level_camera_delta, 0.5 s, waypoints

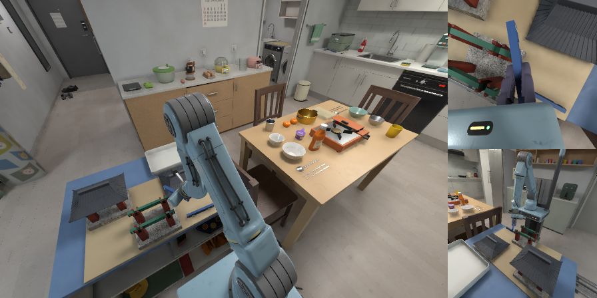R -218 650 458, -63 70 33, 47 1 88, 11. Base. Camera 810, 0 65 76, 100 0 0

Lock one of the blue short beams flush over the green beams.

R474485467501541500489 B500500500
